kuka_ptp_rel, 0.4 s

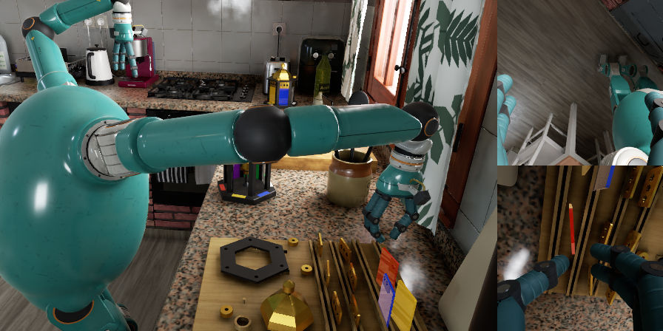R joints 110 95 -104 65 -68 92 11, 431 -597 139, -7 3 -100, -93 37 8, 21, tips 0 -20 146, 12 18 146, -12 18 147. L joints 42 122 11 113 -43 110 -50, 261 354 327, 0 0 -100, 0 -100 0, 126, tips 0 75 145, 12 -74 147, -12 -74 147. Torso joints 465. Base. Camera -215 -996 580, 54 74 -40, 81 -58 3

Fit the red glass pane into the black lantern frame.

R: PTP_REL {A1 -1.54, A2 -0.67, A3 0.00, A4 -4.22, A5 0.59, A6 0.13, A7 -3.01}
R: GRIP(21.0)
L: PTP_REL {A1 -0.10, A2 0.13, A3 0.08, A4 0.03, A5 0.09, A6 -0.09, A7 -0.01}
